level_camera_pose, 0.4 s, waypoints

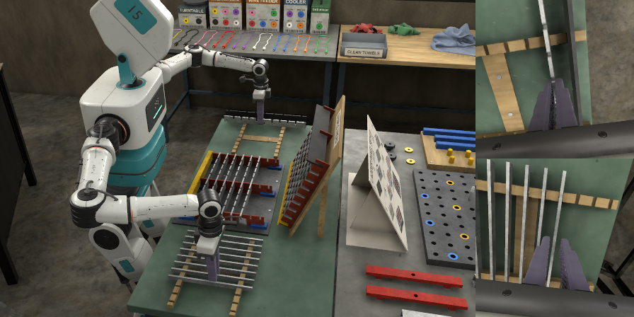R -94 1025 970, 0 100 0, -22 0 -98, 18. L 80 1041 1928, 0 100 0, 21 0 98, 5. Base. Camera 1082, -1 54 84, 100 2 0
R477756493500600500478500402018 L520760732500600500521500598005 B500500500

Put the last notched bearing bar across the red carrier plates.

R476756492 L519744727500600500531500595000
